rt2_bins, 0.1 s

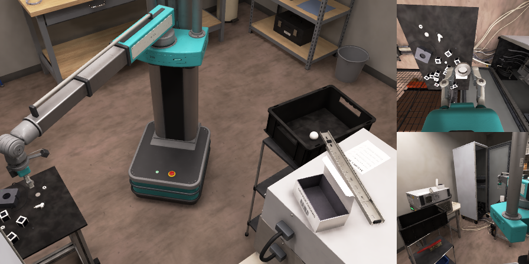R 962 -285 316, 0 1 -100, 65 76 0, 30. Camera 1704 475 1433, -70 -12 -70, -17 99 0

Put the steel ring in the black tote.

0 119 144 128 128 128 135 167
